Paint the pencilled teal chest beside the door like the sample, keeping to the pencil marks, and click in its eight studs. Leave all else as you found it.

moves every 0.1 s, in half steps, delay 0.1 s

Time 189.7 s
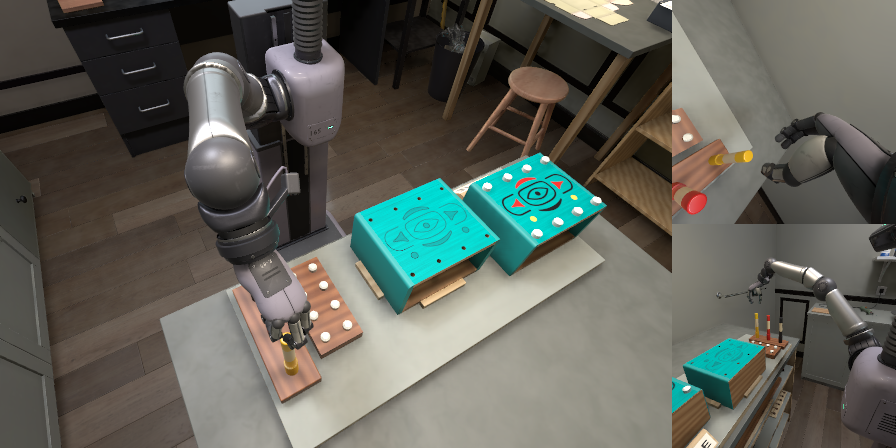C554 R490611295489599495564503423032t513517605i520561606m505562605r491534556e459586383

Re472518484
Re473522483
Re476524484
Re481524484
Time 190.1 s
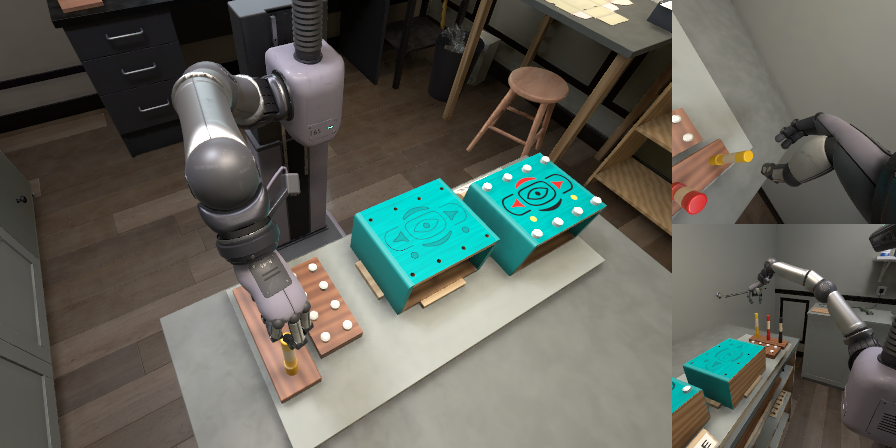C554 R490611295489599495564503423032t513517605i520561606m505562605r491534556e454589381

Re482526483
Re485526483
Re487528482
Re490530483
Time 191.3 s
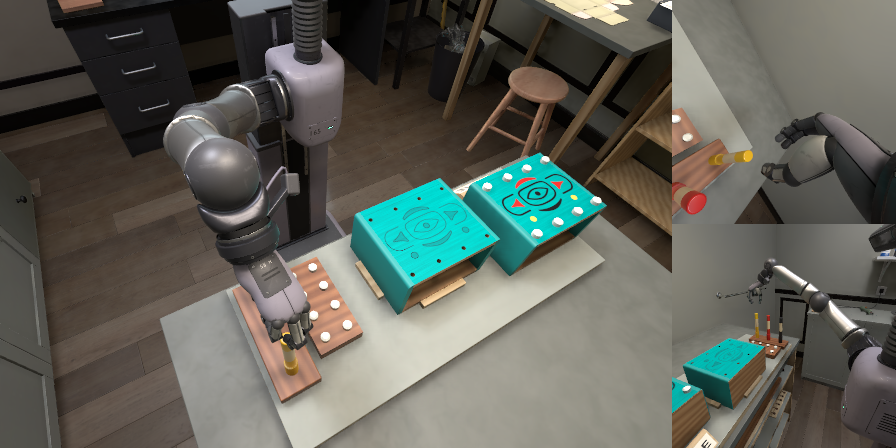C554 R490611295489599495564503423032t513517605i520561606m505562605r491534556e450601373

hold
hold
hold
R502514503
R502532503
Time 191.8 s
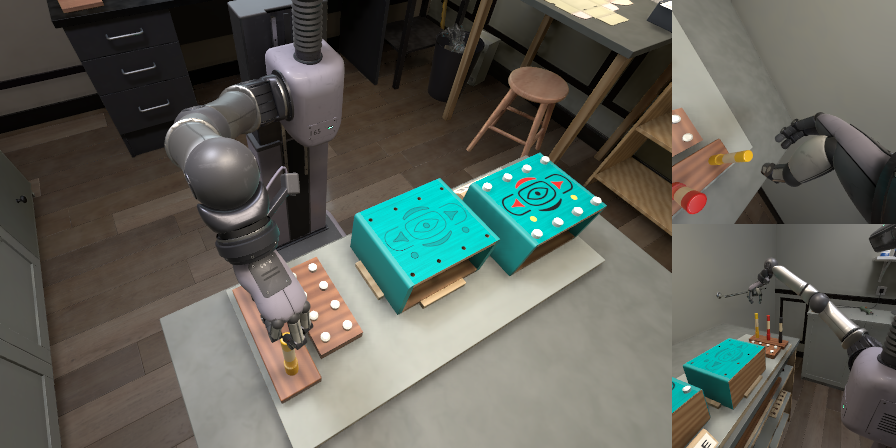C554 R490611295489599495564503423032t513517605i520561606m505562605r491534556e450602373

R499550503
R499560503498500501500
R499564503
R502568503
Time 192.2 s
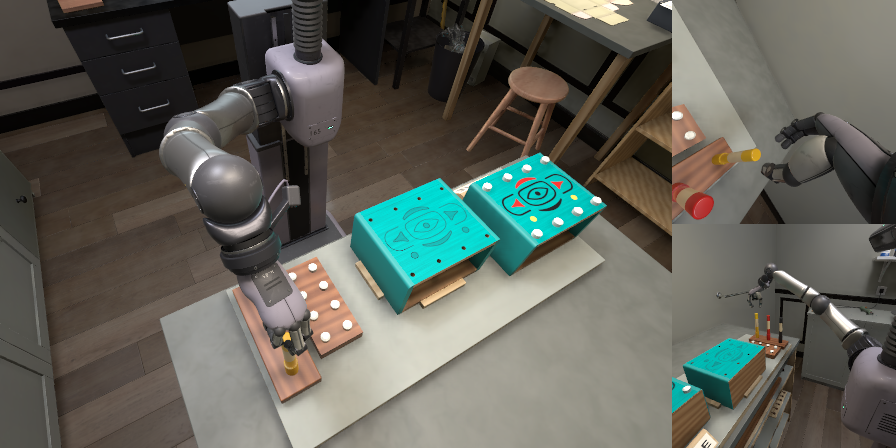C554 R490617295489599494564503423032t513517605i520561606m505562605r491534556e445606372

R502578503e464540491
R501588502
R499590503
R499584503500500500500
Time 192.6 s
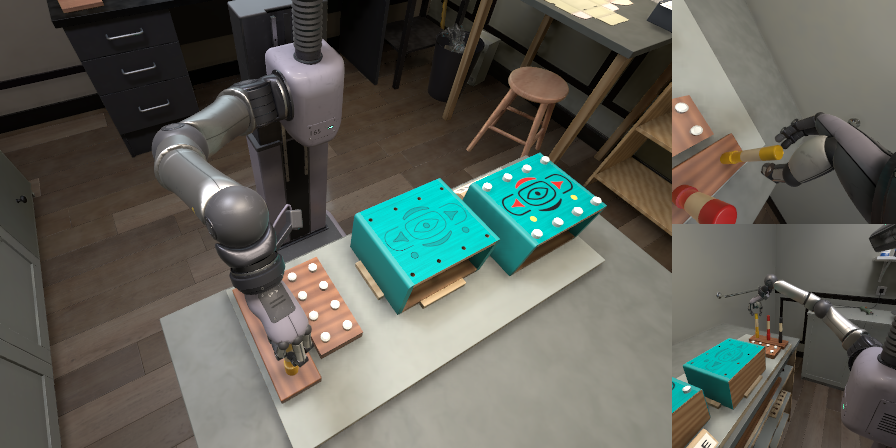C554 R490630295488599494564503423032t513517605i520561606m505562605r491534556e438612371

R500566504
R502546503
R501524502
hold
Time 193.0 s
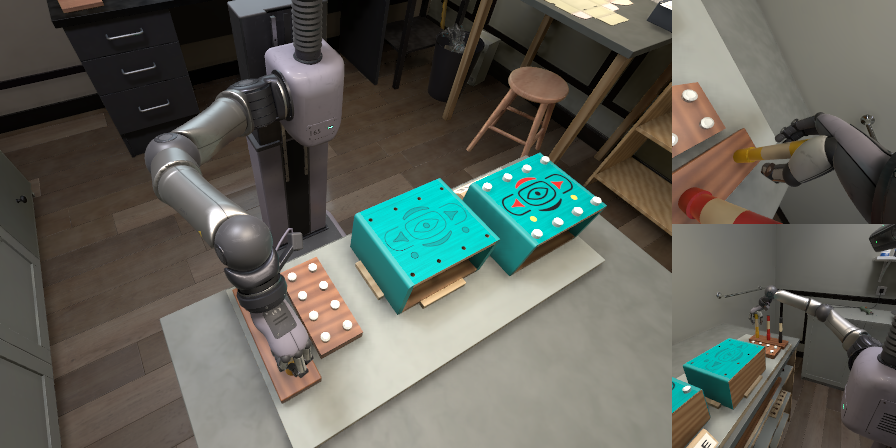C554 R490642295488599494564503423032t513517605i520561606m505562605r491534556e434617371

hold
Rt500505500i500495500m500496500
Rt500506500i500494500m500495500
Rt500506500i500494500m500495500
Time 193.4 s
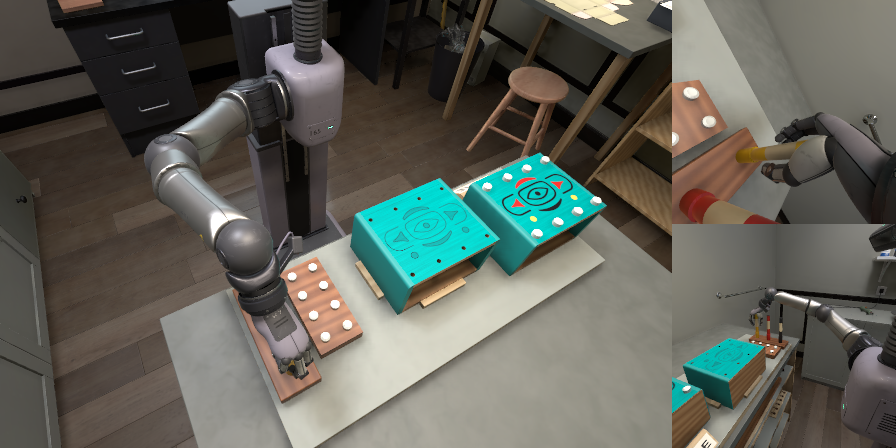C554 R490644295488599494564503423030t513518605i520560606m505561605r491534556e434617371

Rt500505500i500493500m500495500
Rt500504500i500494500m500495500
Rt500504500i500493500m500495500
Rt500500499i500498499m500495500
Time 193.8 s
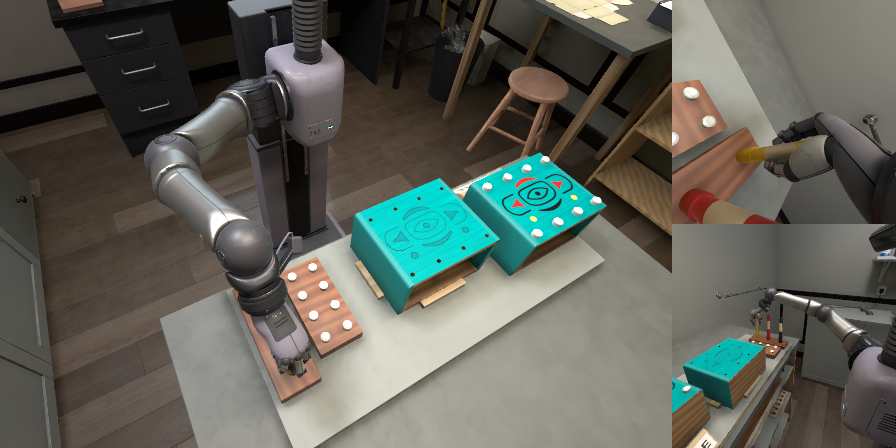C554 R490644295488599494564503423018t513524605i520553606m505555605r491534556e434617371

Rm500495500
Rm500495500
Rt500501500m500495500
Rt500504499i500498499m500499499
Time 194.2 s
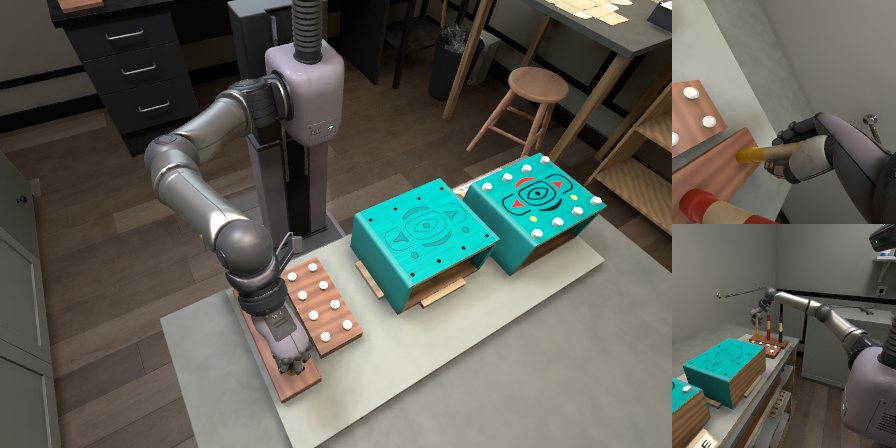C554 R490644295488599494564503423015t513523604i520551605m505548606r491534556e434617371

Rt501511498i499495499m500497498r500500498
R502496503t501513497i499495499
R502480503m500496498r500500497
R502460503i499493498m500495497
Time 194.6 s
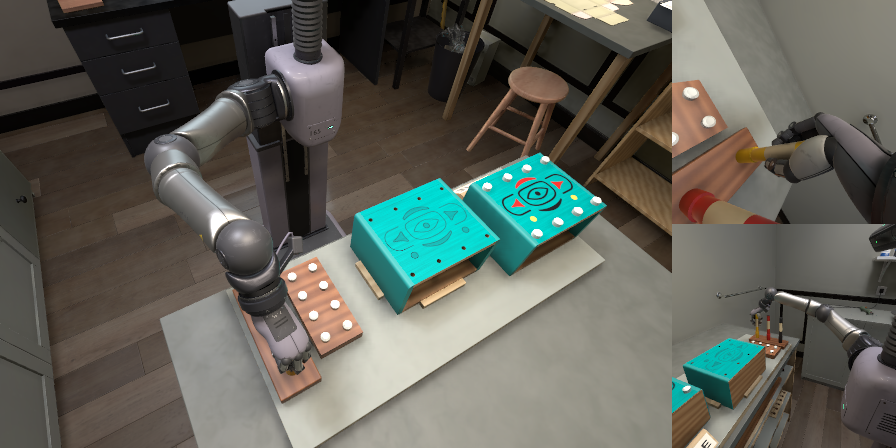C554 R490644295488599494564503423012t513525604i520551606m505548605r491534554e434617371

R502436503r500500498
R504420507502500499500t500511497i499492498r500500498
R517422516506500491500e526474500
R531428528513500483500m499495498r500500498e527482498
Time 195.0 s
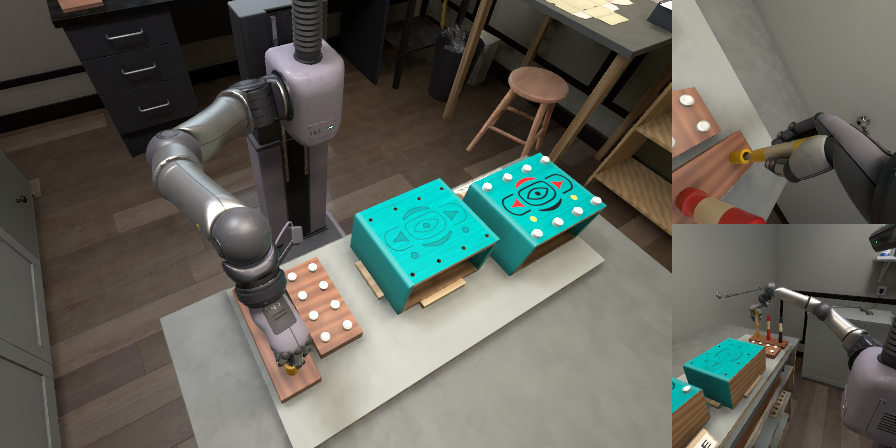C554 R490637295488599494564503423012t513525604i520551606m506548605r491534552e436614371

R546440540521500473500
R555446548527500467500r500501498
R560450552527500464500t502512497i498493497r500501498
R564454555528500462500
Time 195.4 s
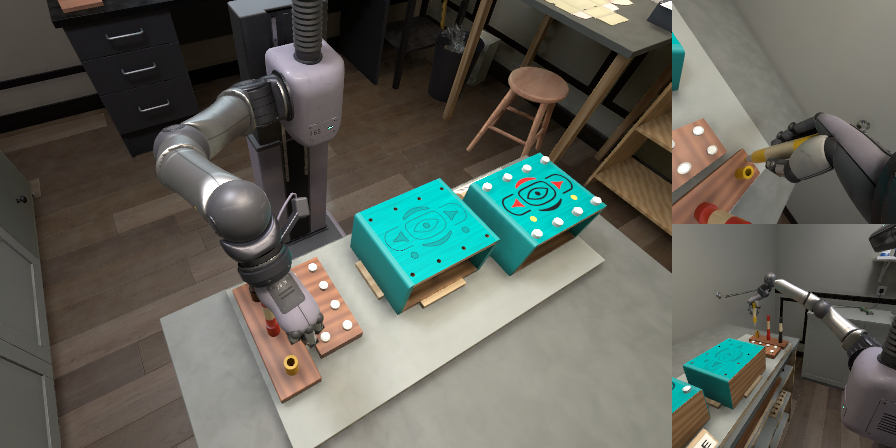C554 R496625301501600504564502423011t512525604i520550606m505548605r491534549e440611371

R564462555528502462500r500501498
R564472555530502461500t502513496i499492497
R565484556531500462500r500501499
R563494557531500462500m500494498
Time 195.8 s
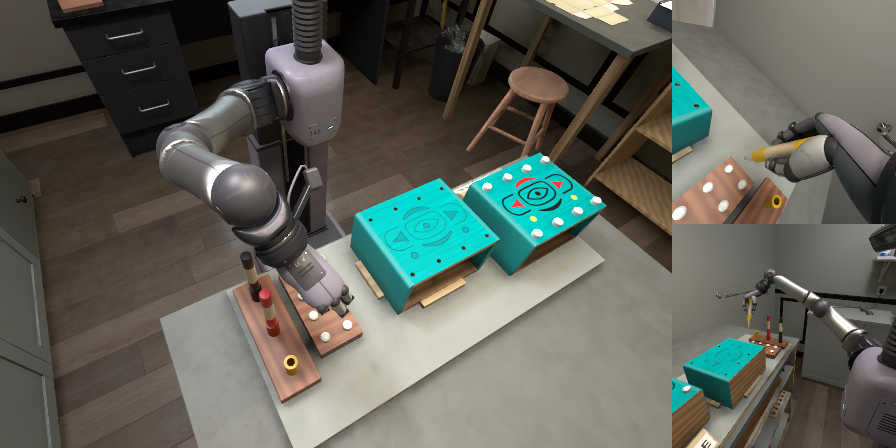C554 R507619310522595520564501423011t512525604i520550605m505547605r491536547e441610371

R563508557531500462500t502513496e481540493
R562520558531500462500t502514496e475546494
R563532560531500462500i498491497
R562536558530500465500
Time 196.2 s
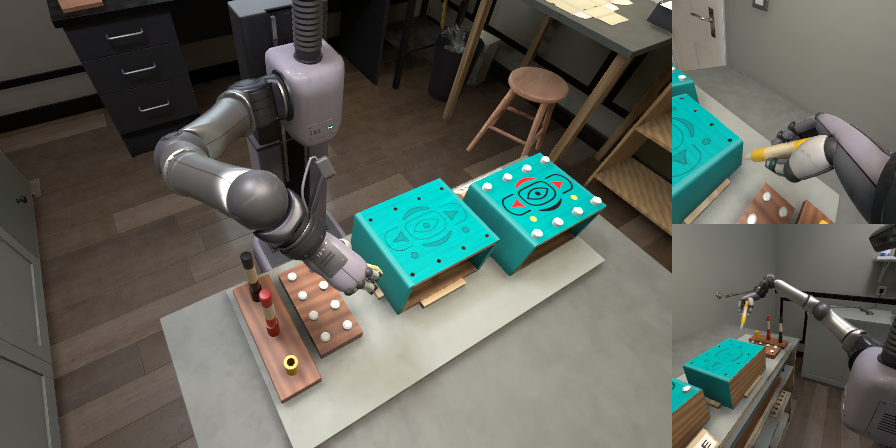C554 R519619319542584535564500423011t513525604i520550605m505547605r491536547e439615370

R552534550526500470500
R540526539519500477500t502515495m500494497
R524516523512500485500
hold
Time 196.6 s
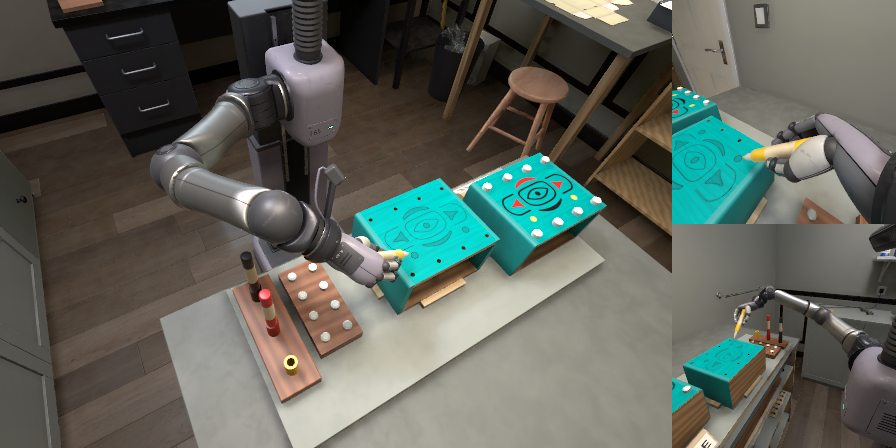C554 R527624327554570546564500423011t513525604i520550605m505547605r491536547e435622370

R506502506
hold
hold
hold
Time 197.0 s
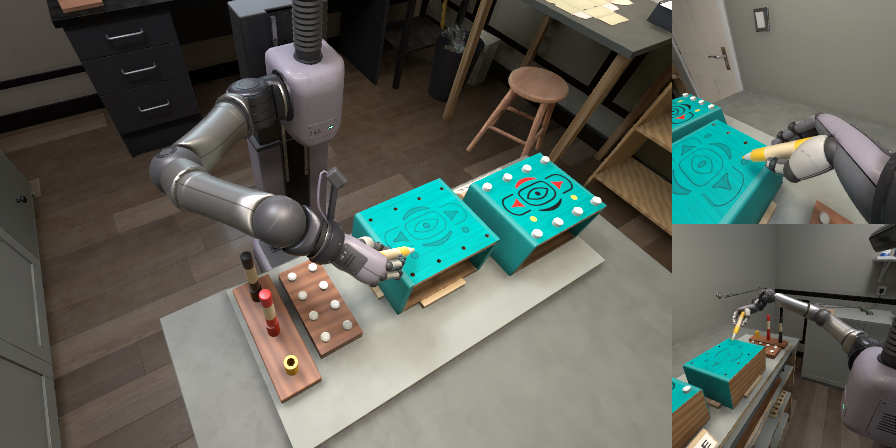C554 R529625329557566549564501423011t513525604i520550605m506547605r491536547e434623370

Rt502510497i498493497m499496498
hold
hold
Rt501511497i499493498
hold
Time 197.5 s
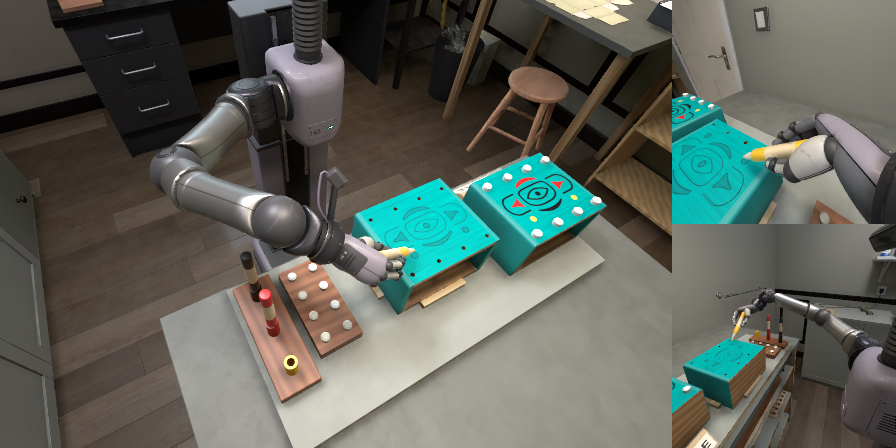C554 R529625329557566549564501423012t513525604i520551605m505547605r491536547e434623370

hold
R504510502t501512497i499492497
R507520503
R507524503
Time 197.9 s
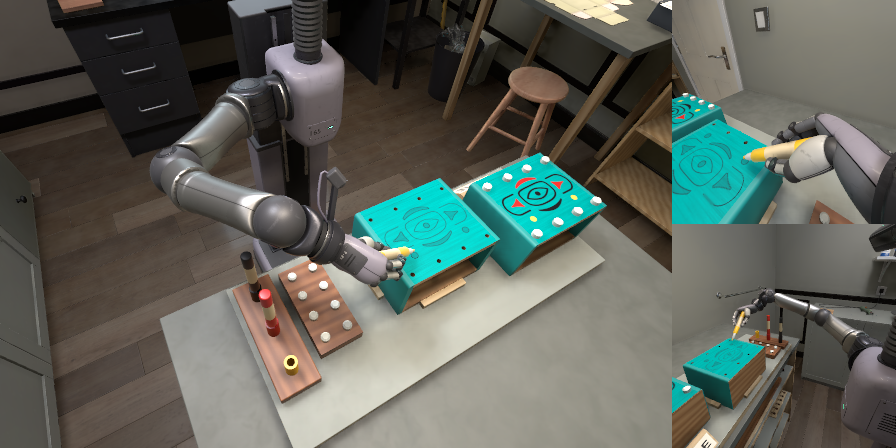C554 R529625329557566549564500423011t513525604i520550605m505547605r491536547e434623370

R505518504t501513496m500496498
R501510502
R500506500i498492497
R502504499t502513496i498491497m500495498
